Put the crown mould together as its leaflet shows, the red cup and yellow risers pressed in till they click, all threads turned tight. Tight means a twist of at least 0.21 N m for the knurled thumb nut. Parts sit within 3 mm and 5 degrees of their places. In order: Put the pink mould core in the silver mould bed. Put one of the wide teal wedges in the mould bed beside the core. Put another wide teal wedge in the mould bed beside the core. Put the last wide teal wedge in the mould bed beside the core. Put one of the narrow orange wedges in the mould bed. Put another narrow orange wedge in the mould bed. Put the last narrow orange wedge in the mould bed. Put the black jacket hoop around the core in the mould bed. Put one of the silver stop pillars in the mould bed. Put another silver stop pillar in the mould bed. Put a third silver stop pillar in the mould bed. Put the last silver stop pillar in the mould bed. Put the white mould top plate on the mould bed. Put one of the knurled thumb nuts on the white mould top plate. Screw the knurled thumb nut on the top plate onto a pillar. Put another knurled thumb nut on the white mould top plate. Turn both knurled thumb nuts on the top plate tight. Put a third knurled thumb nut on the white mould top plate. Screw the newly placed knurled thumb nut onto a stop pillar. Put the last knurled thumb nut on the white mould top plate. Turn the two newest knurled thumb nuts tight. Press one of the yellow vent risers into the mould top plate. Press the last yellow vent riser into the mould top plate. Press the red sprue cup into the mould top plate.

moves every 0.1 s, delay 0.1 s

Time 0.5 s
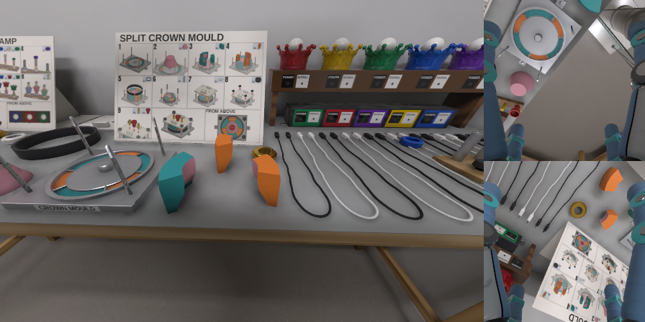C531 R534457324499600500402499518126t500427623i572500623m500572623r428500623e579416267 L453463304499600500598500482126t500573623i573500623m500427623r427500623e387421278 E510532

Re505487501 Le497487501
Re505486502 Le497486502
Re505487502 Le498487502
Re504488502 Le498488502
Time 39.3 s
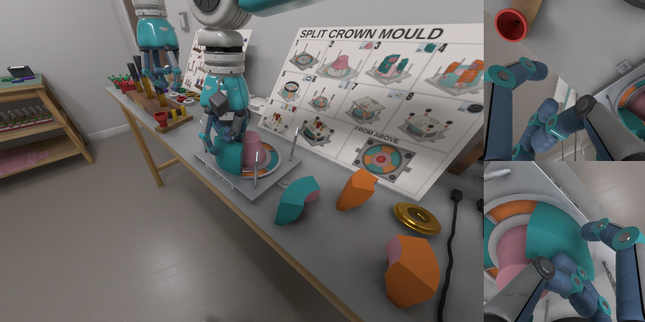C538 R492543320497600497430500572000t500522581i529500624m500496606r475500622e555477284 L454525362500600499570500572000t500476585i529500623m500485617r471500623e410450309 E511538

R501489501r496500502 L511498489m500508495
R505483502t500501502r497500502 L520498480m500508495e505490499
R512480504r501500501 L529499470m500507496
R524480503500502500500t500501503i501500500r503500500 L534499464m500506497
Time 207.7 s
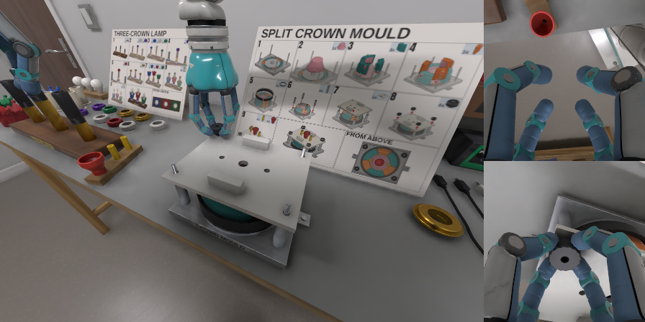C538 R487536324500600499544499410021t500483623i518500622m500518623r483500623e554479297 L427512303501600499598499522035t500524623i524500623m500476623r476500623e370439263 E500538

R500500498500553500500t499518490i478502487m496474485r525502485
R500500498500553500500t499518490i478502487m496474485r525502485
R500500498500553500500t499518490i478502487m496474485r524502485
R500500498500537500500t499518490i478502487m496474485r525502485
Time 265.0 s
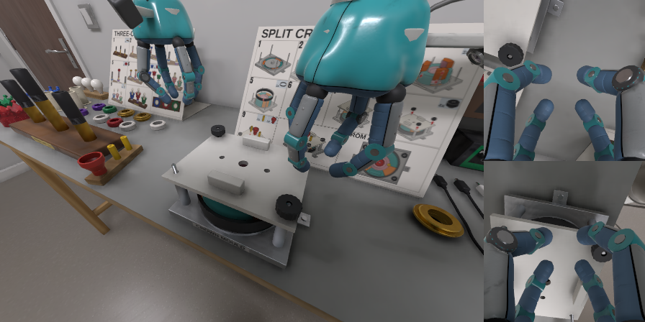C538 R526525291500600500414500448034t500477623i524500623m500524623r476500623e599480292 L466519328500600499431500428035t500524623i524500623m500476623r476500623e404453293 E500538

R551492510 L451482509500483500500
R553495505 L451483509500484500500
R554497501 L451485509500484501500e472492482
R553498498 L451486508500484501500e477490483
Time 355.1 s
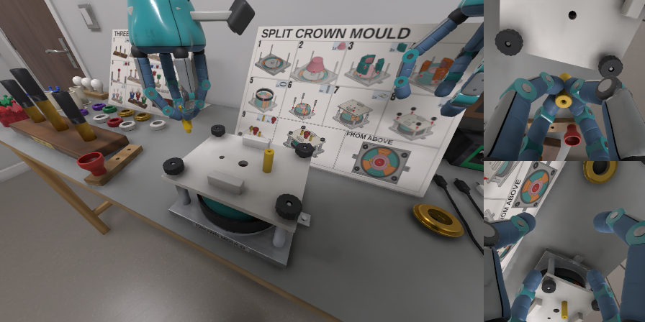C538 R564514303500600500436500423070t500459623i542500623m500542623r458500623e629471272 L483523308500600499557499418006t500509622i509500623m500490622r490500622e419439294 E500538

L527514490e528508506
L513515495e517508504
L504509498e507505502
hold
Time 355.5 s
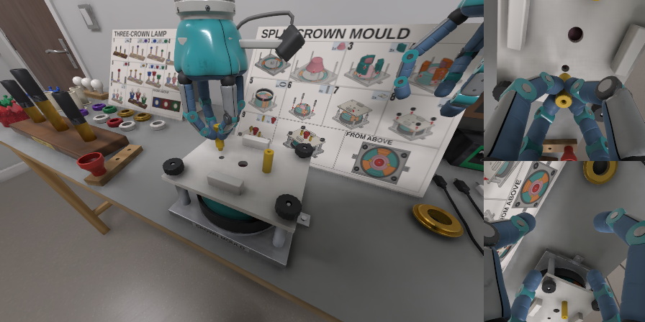C538 R564515303500600500436500423070t500459623i542500623m500542623r458500623e629471272 L491529305500600499557499418006t500509622i509500623m500490622r490500622e428442296 E500538

hold
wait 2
L500500498499500501500
L501502497
L501503498
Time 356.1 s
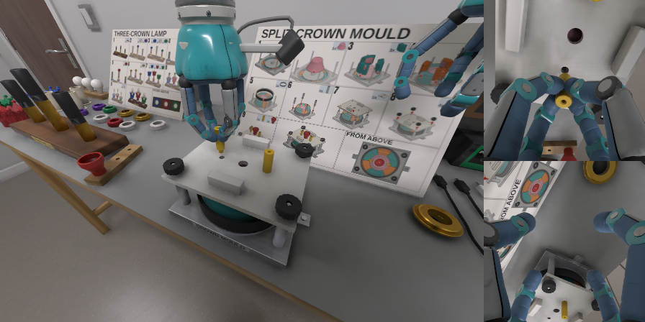C538 R564514303500600500436500423070t500459623i542500623m500542623r458500623e629471271 L491530305500600498557499418006t500509622i509500623m500490622r490500622e428442296 E500538

L500502499
L500502499
L500503499
L500504499
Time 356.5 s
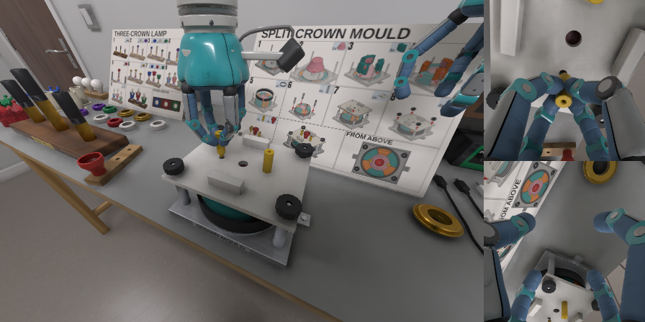C538 R564514303500600500436500423070t500459623i542500623m500542623r458500623e629471271 L491531305500600498557499418006t500509622i509500623m500490622r490500622e429443296 E500538

L500503499
L500502499
hold
hold
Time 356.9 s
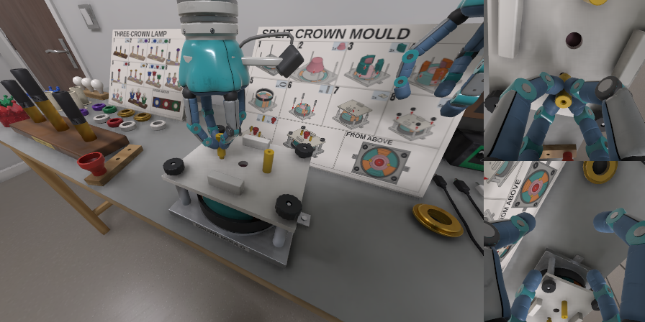C538 R564514303500600500436500423070t500459623i542500623m500542623r458500623e629471272 L491532305500600498557499418006t500509622i509500622m500490622r490500622e429444296 E500538

L499495499
L499489499
L500490499t500474480i462500462m500538464r536500465
Lt500476482i464500466m500536467r535500468
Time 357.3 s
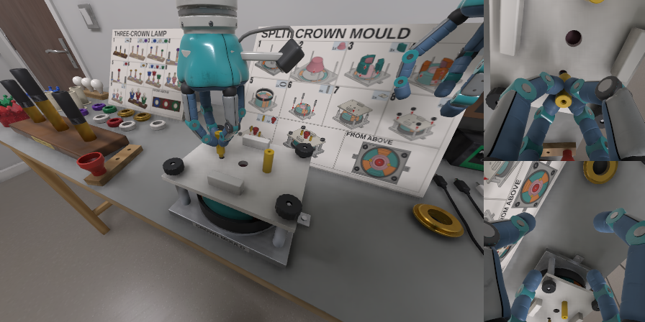C538 R564515303500600500436499423070t500459623i542500623m500542623r458500623e629471271 L491530305500600498557499418006t500509622i509500622m500490622r490500622e428442296 E500538

hold
hold
L500501500
L500504500
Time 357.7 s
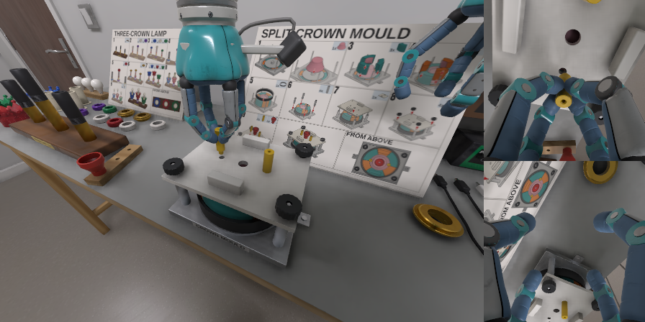C538 R564514303500600500436500423070t500459623i542500623m500542623r458500623e629471272 L491530305500600498557499418006t500509622i510500623m500490622r490500622e428442296 E500538

L500505499
L500504499
L500504499
L500503499
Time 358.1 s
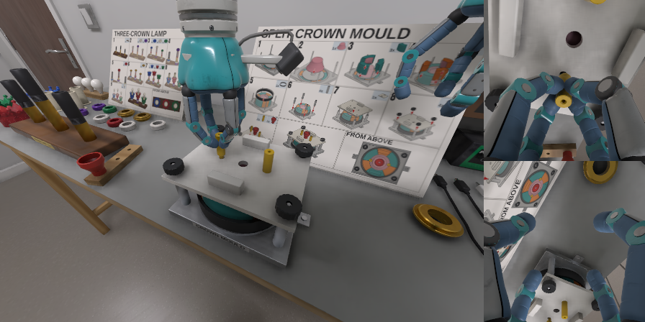C538 R564514303500600500436500423070t500459623i542500623m500542623r458500623e629471272 L491532305500600498557499418006t500509622i510500623m500490622r490500622e429444296 E500538

Lt500474480i463500463m500537465r536500466
L499502499t500472477i461500458m500539460r538500461
hold
hold
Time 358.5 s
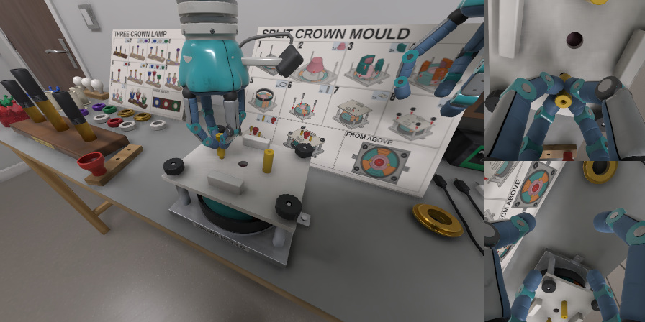C538 R564515303500600500436500423070t500459623i542500623m500542623r458500623e629471272 L491532305500600498557499418006t500509622i509500622m500490622r490500622e429444296 E500538

L499495499
L499490499
L500491499
hold
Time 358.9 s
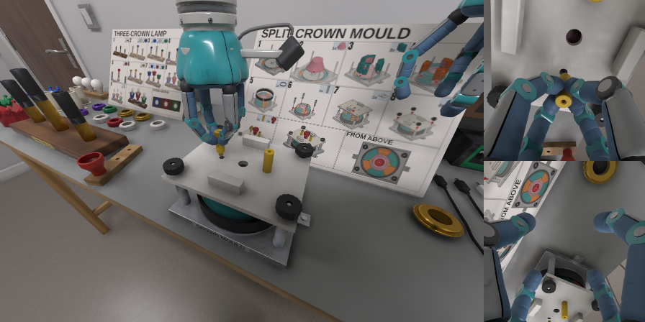C538 R564515303500600500436499423070t500459623i542500623m500542623r458500623e629471271 L491530305500600498557499418006t500509622i509500622m500490622r490500622e428443296 E500538

L500497499
hold
hold
L500499499
L500500499500500499500
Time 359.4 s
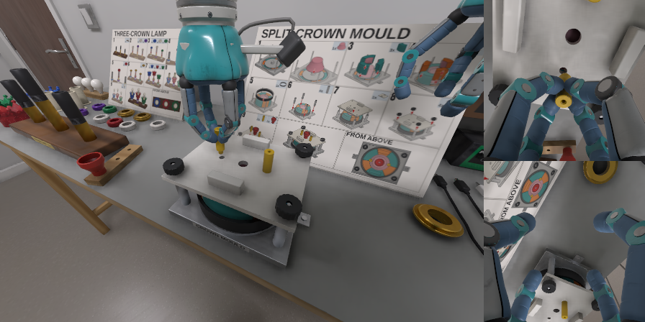C538 R564514303500600500436500423070t500459623i542500623m500542623r458500623e629471272 L491529305500600498557499418006t500509622i509500622m500490622r490500622e428442296 E500538

L500503500501500499500
L500505500501500499500
L500505500
L500504499
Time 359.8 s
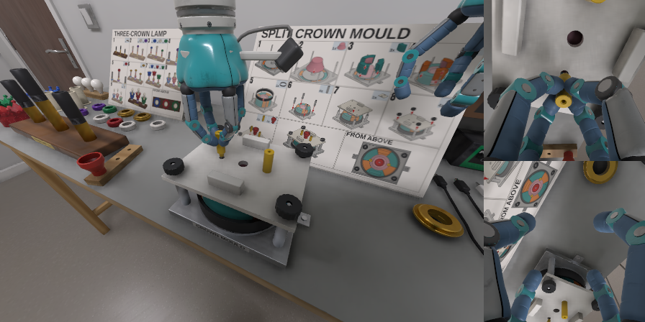C538 R564514303500600500436500423070t500459623i542500623m500542623r458500623e629471272 L491532305501600499557499418006t500509622i509500622m500490622r490500622e428444296 E500538

L500503499
L500502499
hold
hold
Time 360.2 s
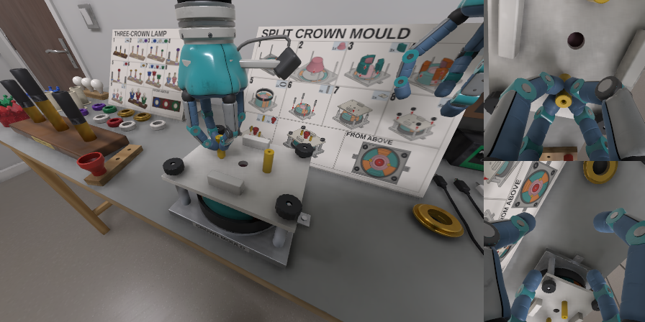C538 R564514303500600500436500423070t500459623i542500623m500542623r458500623e629471272 L491533305501600499557498418006t500509622i509500622m500490622r490500622e428444296 E500538

hold
L500501499
L500504498
L500506498
L500508498
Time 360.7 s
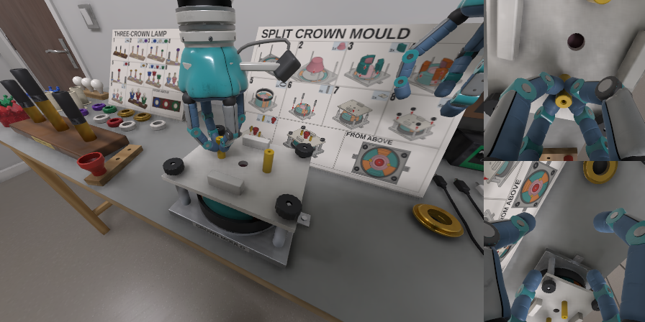C538 R564514303500600500436500423070t500459623i542500623m500542623r458500623e629471272 L491534305501600499557499418006t500509622i509500622m500490622r490500622e428445297 E500538

L500511499
L499513499t500471475i461500459m500539460
L499513499
hold
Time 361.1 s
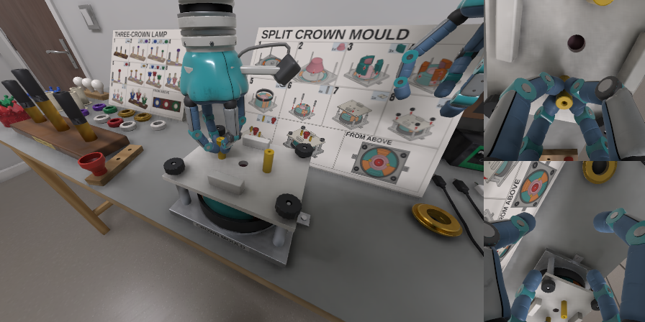C538 R564514303500600500436500423070t500459623i542500623m500542623r458500623e629471272 L491535306501600500557499418006t500509622i509500622m500490622r490500622e428446297 E500538

hold
L499507499
L499502499
L500499499
L500496499
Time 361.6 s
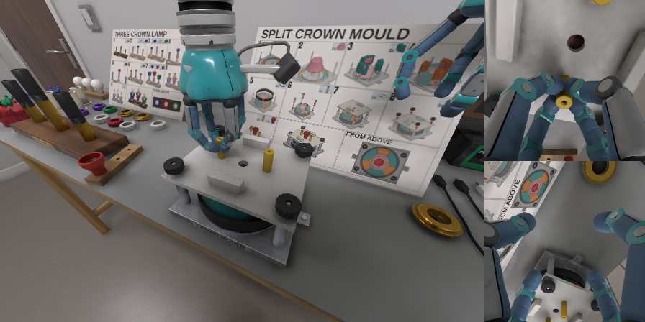C538 R564515303500600500436499423070t500459623i542500623m500542623r458500623e629471272 L491534305501600499557499418006t500509622i509500622m500490622r490500622e428445297 E500538

L500495499
hold
L500496499
hold
Lt500477483i467500471m500533472r532500473
Lt500491495i487500493m500513493r513500493
Lt500501500i501500500m500499500r499500500
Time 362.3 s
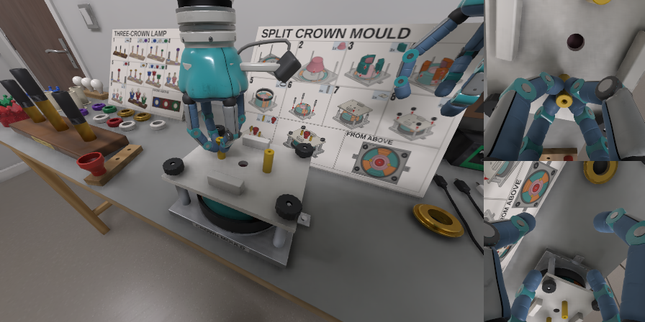C538 R564514303500600500436499423070t500459623i542500623m500542623r458500623e629471271 L491534305501600499557499418006t500509622i509500622m500490622r490500622e428445296 E500538

Lt500502500i502500500m500498500r498500500
Lt500503499i502500499m500498499r498500499
Lt500503499i503500499m500497499r497500499
Lt500513500i513500500m500487500r487500500
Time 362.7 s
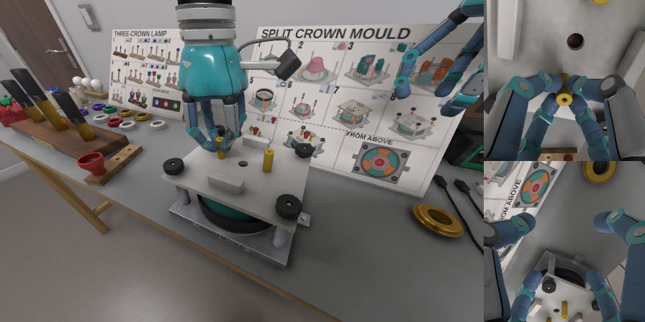C538 R564514303500600500436500423070t500459623i542500623m500542623r458500623e629471271 L491533305501600499557499418013t500513622i512500623m500487623r487500622e428445296 E500538

Lt500520501i521500500m500480500r479500500
Lt500518501i519500501m500482501r482500501
hold
hold
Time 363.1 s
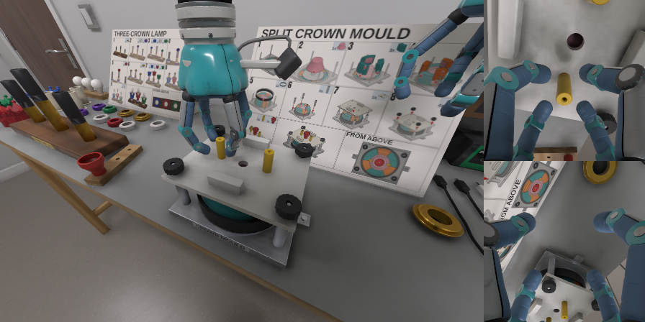C538 R564515303500600500436500423070t500459623i542500623m500542623r458500623e629471271 L491533305501600499557499418048t500531623i530500623m500470623r469500623e428445296 E500538

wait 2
Lm500499500r499500500
L500497499
L499490499
L497483499e496488496
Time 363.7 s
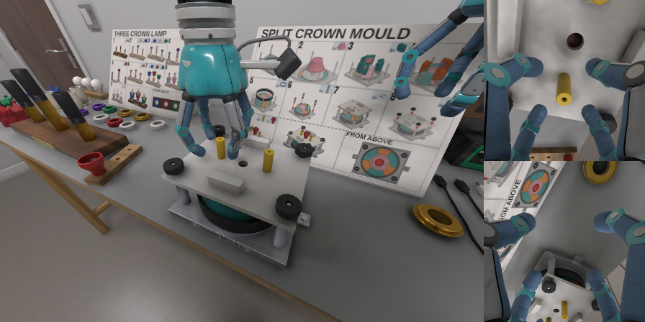C538 R564515303500600500436499423070t500459623i542500623m500542623r458500623e629471271 L491532305501600499557498418054t500534623i534500623m500466623r466500623e427444296 E500538

L487482501e487487495
L475484503e476489494
L462489505e465492492
L454495506e460495490
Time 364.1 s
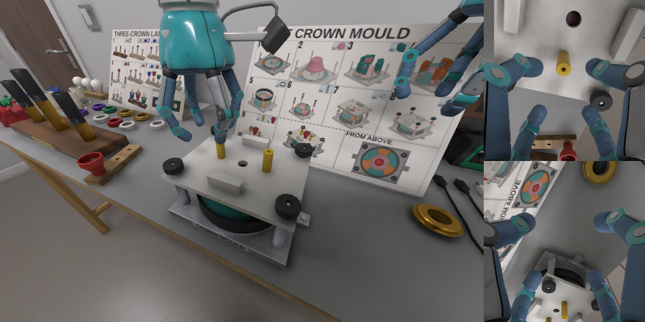C538 R564514303500600500436499423070t500459623i542500623m500542623r458500623e629471272 L483526306501600499557499418054t500534623i534500623m500466623r466500623e417439293 E500538

L451499506
L450501507
L450502507500500501500
L450504506
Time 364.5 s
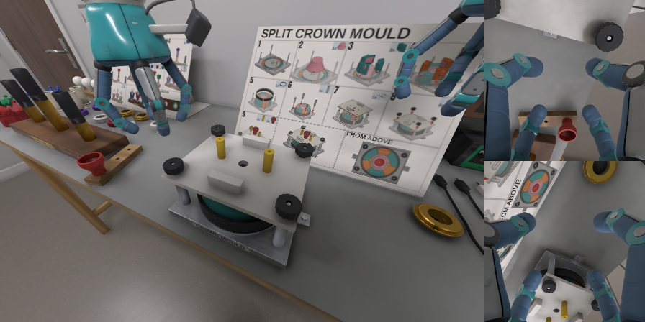C538 R564514303500600500436499423070t500459623i542500623m500542623r458500623e629471272 L462526309501600499557498418054t500534623i534500623m500466623r466500623e399439287 E500538

L450506506e466503482
L451507507e469503481
L452510507
L454514506
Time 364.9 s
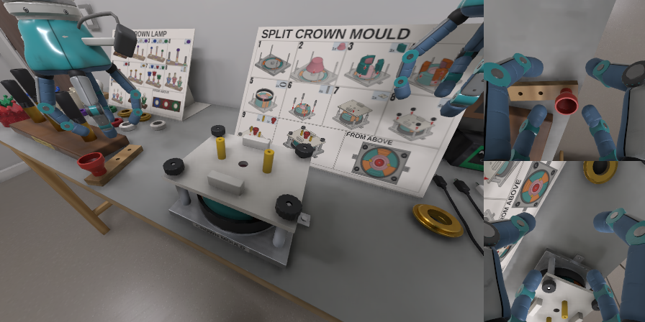C538 R564515303500600500436499423070t500459623i542500623m500542623r458500623e629471272 L440529313501600499557498418054t500534623i534500623m500466623r466500623e384441279 E500538

L460520505500500501500
L469526503
L482524502
L493518501
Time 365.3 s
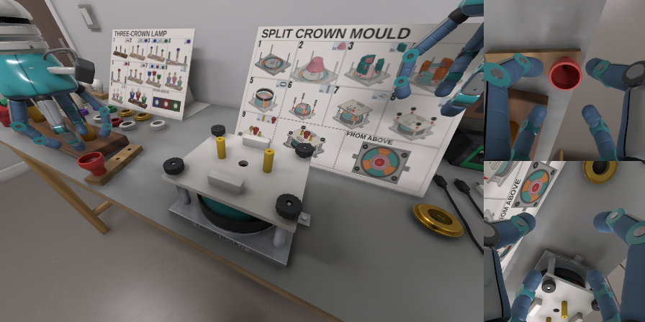C538 R564514303500600500436500423070t500459623i542500623m500542623r458500623e629471272 L424539315501600498557498418054t500534623i534500623m500466623r466500623e378447276 E500538

L499510500
hold
L500498499
hold
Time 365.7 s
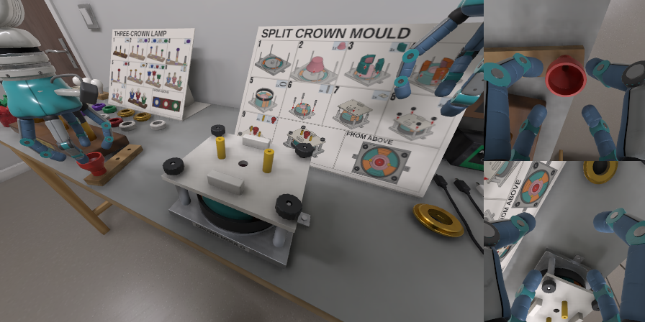C538 R564514303500600500436500423070t500459623i542500623m500542623r458500623e629471272 L423543315500600498557499418054t500534623i534500623m500466623r466500623e378449276 E500538

hold
hold
L501504499
L502510498e504504505
